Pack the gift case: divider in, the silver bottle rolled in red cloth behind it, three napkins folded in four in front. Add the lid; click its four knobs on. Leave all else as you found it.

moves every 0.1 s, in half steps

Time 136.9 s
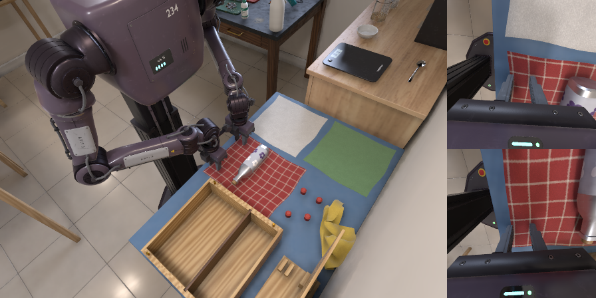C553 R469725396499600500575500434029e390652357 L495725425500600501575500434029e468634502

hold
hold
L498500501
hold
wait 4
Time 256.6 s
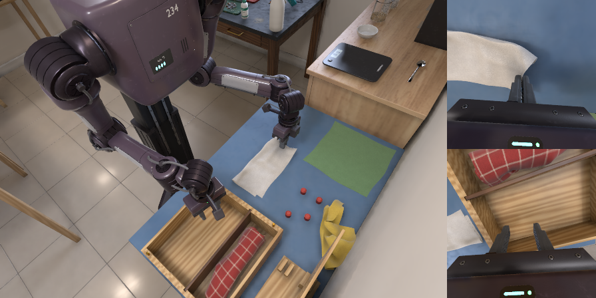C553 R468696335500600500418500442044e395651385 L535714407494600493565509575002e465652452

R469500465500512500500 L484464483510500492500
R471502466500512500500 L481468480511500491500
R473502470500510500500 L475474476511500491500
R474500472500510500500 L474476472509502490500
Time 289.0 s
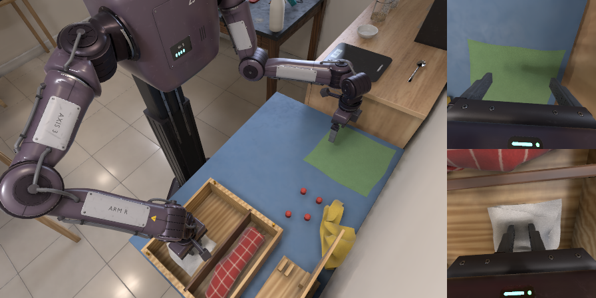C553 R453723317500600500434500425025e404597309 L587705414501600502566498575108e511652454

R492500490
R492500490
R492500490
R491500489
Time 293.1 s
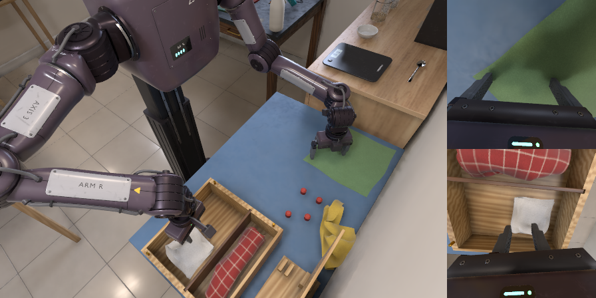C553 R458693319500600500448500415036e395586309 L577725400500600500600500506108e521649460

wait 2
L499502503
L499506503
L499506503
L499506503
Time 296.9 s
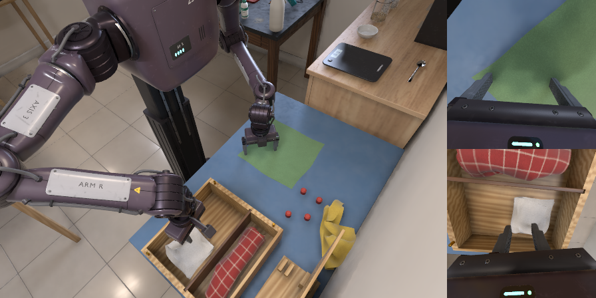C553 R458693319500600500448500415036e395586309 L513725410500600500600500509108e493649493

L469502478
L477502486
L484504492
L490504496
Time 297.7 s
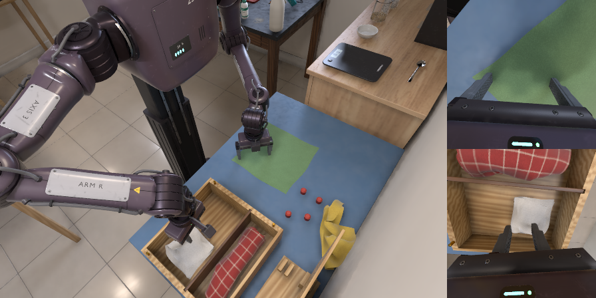C553 R458693319500600500448500414036e395586309 L508725406500600500600500510108e495650491

R515500520500488500500 L501488502500500500494
R526498533498480501500 L503474503500500500495
R535498544498474501500 L506464504
R540498551500468500500e559502487 L509460507500504500495
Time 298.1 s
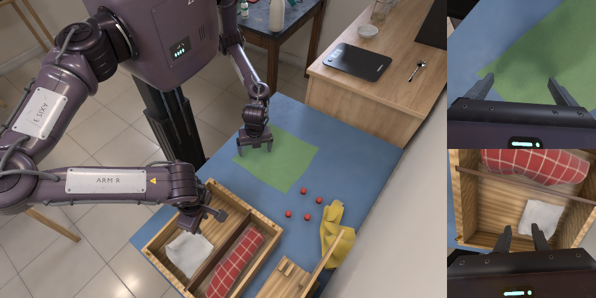C553 R464693327500600499464499407036e402587307 L509719406500600500600500509102e491650491

R543498552500466500500 L517462510500508500487
R543500552500466500500 L528470515500514500500
R543502554500466500500 L535476518499520498477
R543502554500468500500 L539480521499522498500
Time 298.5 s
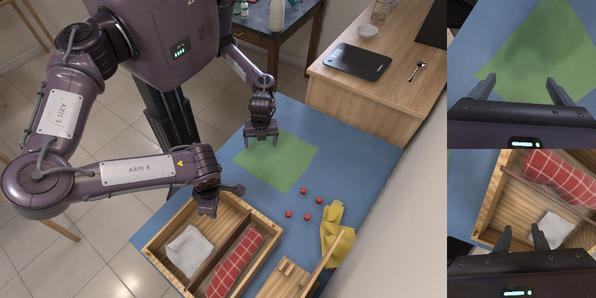C553 R474694338500600500490500401036e416589306 L515713409500600500600500497088e482650489

R543502554500468500500 L539480523500524500477
R543502552500466500500 L539480523500524500500
R543502552500466500500e574508511 L541480520500524500492
R541504554500468500500e575506515 L539484521502524499500
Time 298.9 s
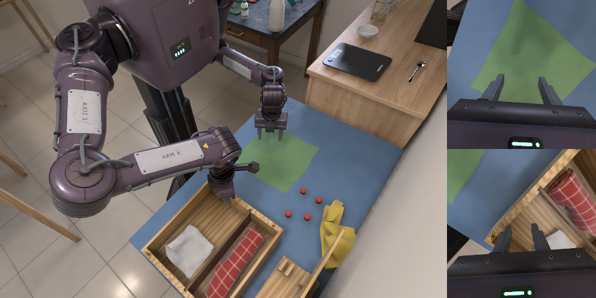C553 R483695348500600500512500401036e432591307 L523709413500600500598500480064e474650482

R541506554500468500500 L538488519500526500492
R542508556500466500500 L535494518500526500500
R543512558500466500500 L533498517500526500493
R541516559500466500500 L533500517499528498500
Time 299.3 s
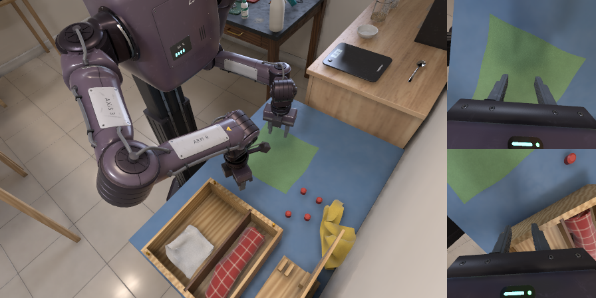C553 R493697360499600499538500407036e448594313 L532708417499600500592501461049e471650473

R541516559502466499500e567510538 L534500514499528498493
R542514561501468497500 L535502516502528499500
R543516558499468498500 L532502515502526499495
R543520558500470500500 L527502513500522500500
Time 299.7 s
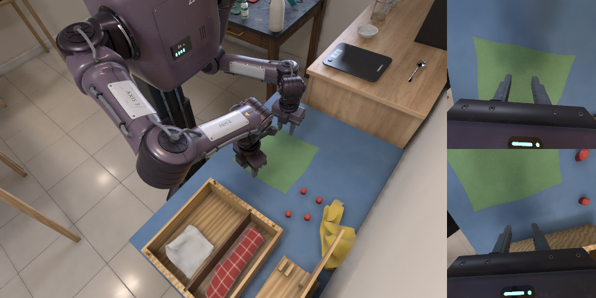C553 R504701375500600500562500422036e463597322 L540708421500600500580500440037e473652468

R541526559500472500500 L522504511500518500500
R540532557500478500500 L513506506499512498500
R536536552500484500500 L504508505499506498500
R528528538499490498500 L499506503
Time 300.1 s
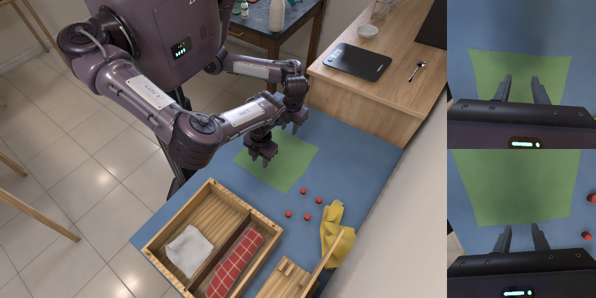C553 R513709387499600499574500432036e474603334 L543710422500600500575500434037e476652467

R517518526501494497500 L498504501
R506508510
hold
R497500499
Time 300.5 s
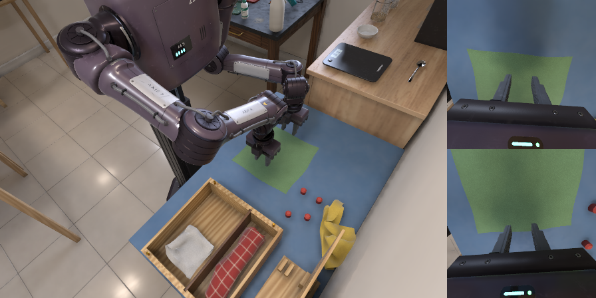C553 R515711389500600500575500434036e476605338 L543710422500600500575500434037e476652468

hold
hold
hold
R497498499 L496498500
R497498497 L495498498
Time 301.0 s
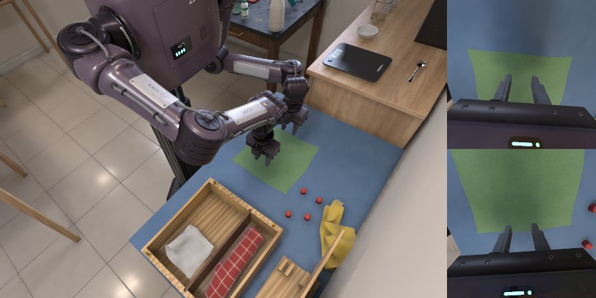C553 R514711389500600500575500434036e476605338 L543710422500600500575500434037e476652468

hold
hold
hold
R498508501 L498508501
R498520501e507506512 L498520501
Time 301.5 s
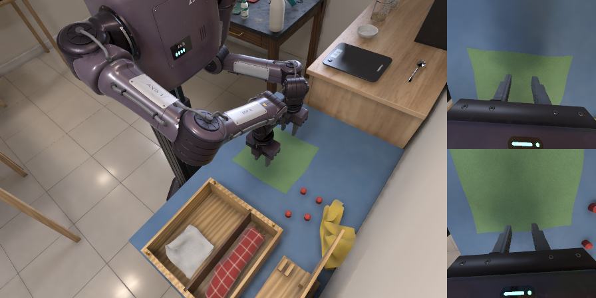C553 R514711389500600500575500434036e475605338 L543711422500600499575500434037e477652470

R497536499 L496536502
R499548498 L496548502
R500548500 L496548502
R499540498 L496540502
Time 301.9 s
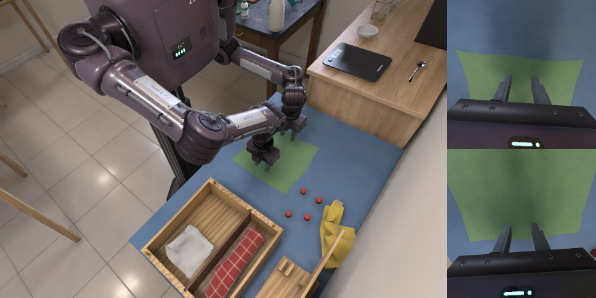C553 R515721389500600500575500434036e476610341 L542721422500600500575500434037e487652482

R497528499 L496528502
R496514500 L498514501
R496504500 L497504499
hold
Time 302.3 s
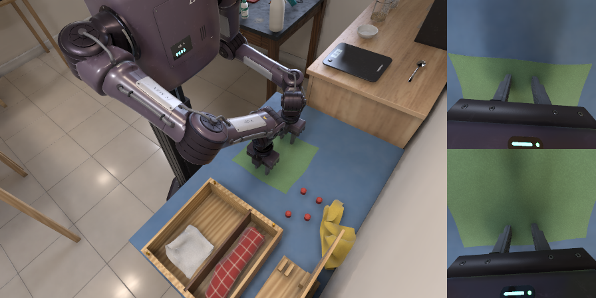C553 R515725389500600500575500434036e475612343 L542725422500600500575500434037e491651487

hold
R500500500
hold
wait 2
R497502499 L498502501
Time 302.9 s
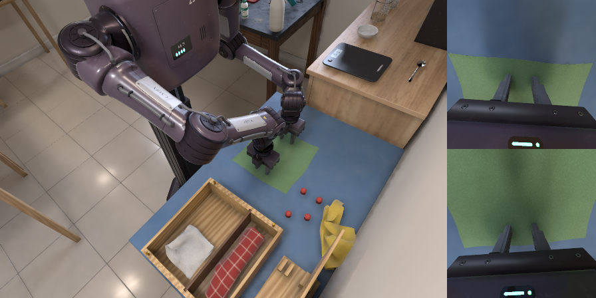C553 R515725389500600500575500434036e475612343 L542725422500600500575500434037e491651487

R497504499 L498504501
L498506501
L498508501500500500497
R497506499
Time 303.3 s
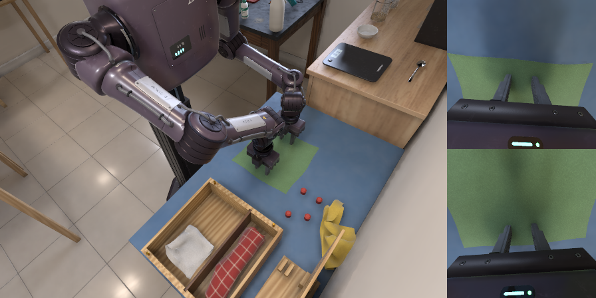C553 R515725389500600500575500434036e475612343 L542725422500600500575500434037e492651487

L498506501
L498506501500500500509
R497506499498500501494 L498506501500500500495
L500506500
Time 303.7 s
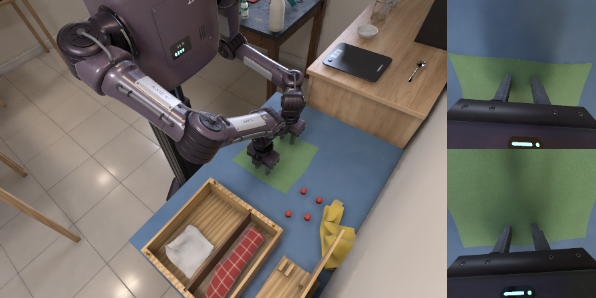C553 R515725389500600499575500434036e476612343 L542725422500600500575500434036e492651486

R497506499500500500500
hold
L498504501
R497504499
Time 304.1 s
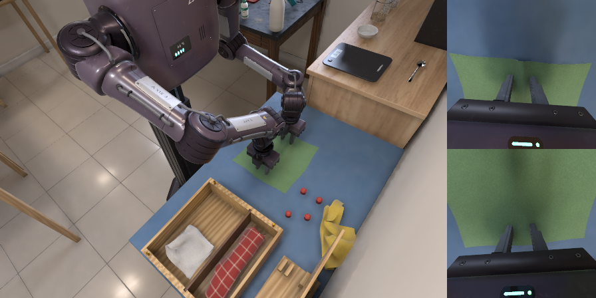C553 R515725389500600500575500434031e476612343 L542725422500600500575500434030e492651486

R497504499500500500494 L498504501500500500495
L498506501
R499504498500500500495 L498506501500500500495
hold
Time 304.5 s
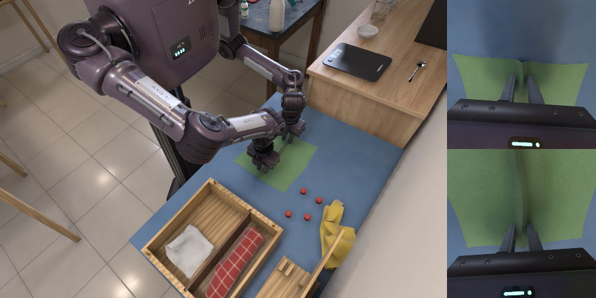C553 R515725389500600500575500434020e476612343 L543725422500600500575500434021e492651486

R499506498500500500495 L498504501500500500494
L500506500
R499504498500500500495 L499506498500500500495
hold
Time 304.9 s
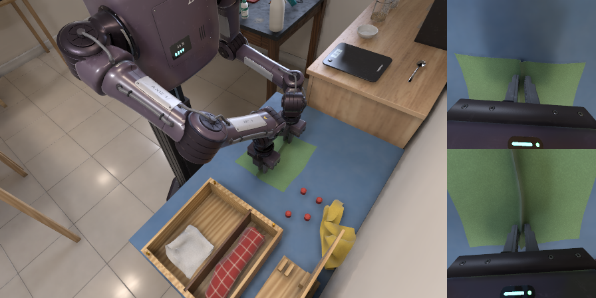C553 R515725389500600500575500434011e476612343 L543726422500600500575500434010e493651486

R498506496500500500497 L500506500500500500497
hold
R498506496500500500495 L498504501500500500495
L500504500
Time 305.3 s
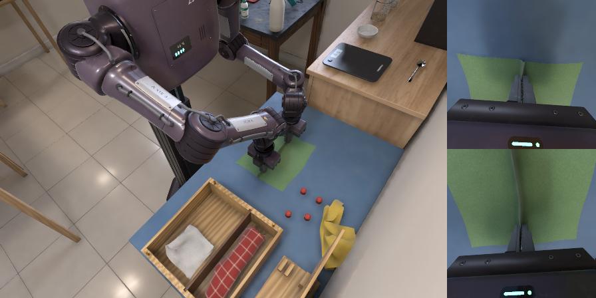C553 R516725388500600500575500434002e476612343 L543725421500600500575500434002e493652486

L500506500
R498504496
hold
R498506496
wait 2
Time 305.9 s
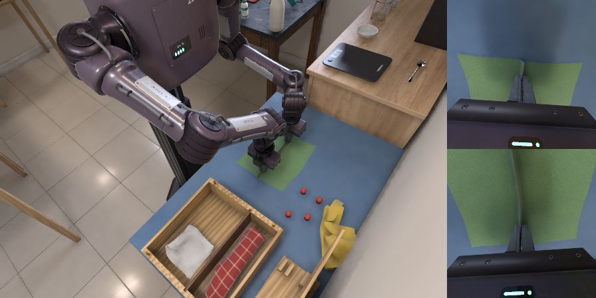C553 R516725388500600500575500434002e476612343 L543725421500600500575500434002e493652485

Le496500500
Le478500494
L497504499e469500493
Le471498497
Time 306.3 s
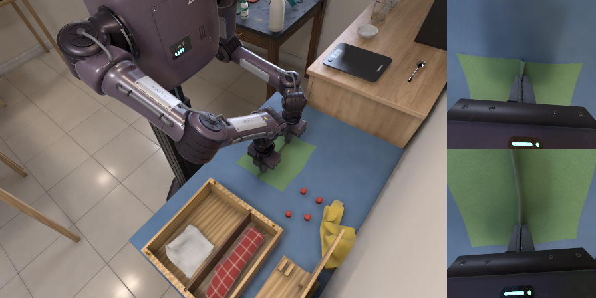C553 R516725388500600500575500434002e476612343 L543725421500600500575500434002e488652484

Le472498496
L498504501e474498495
Le479498496
Le483498496
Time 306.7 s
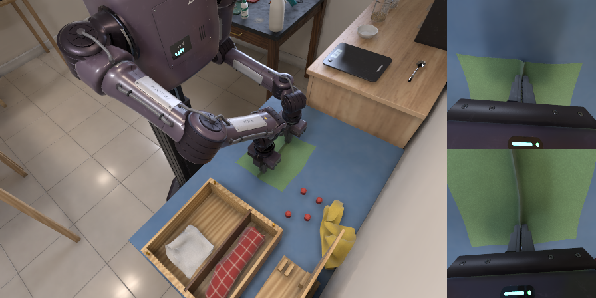C553 R516725388500600500575500434002e476612343 L543725421500600500575500434002e481651482

Le485498495
R498502496 L498500501
R498496496 L498494501
R497482499 L498482501
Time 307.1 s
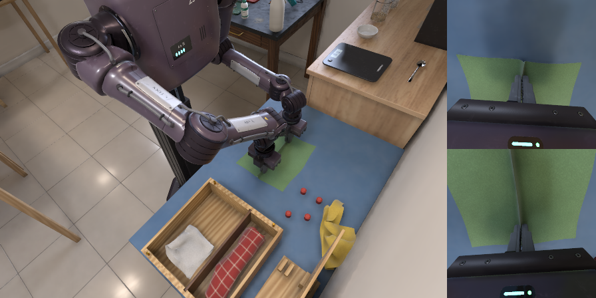C553 R516725388500600500575500434002e475612343 L544725421500600500575500434002e479651481

R496466502 L496466502500498500500
R496458500498500501500 L496456502
R496456500 L496454500
R497454499 L497454499
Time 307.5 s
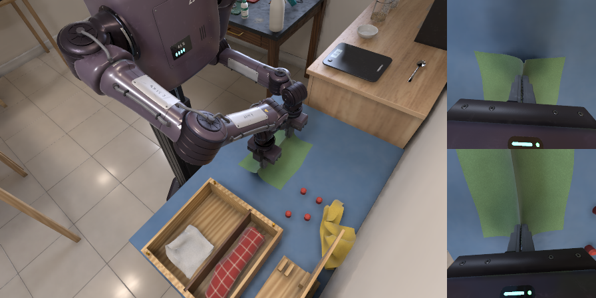C553 R515715388500600499575500434002e476608340 L543715421500600500576500434002e476651480

R499452498 L499452498
R497450499 L498450496
R497450497e503468486 L498450496
R496450495 L498450494e501502491
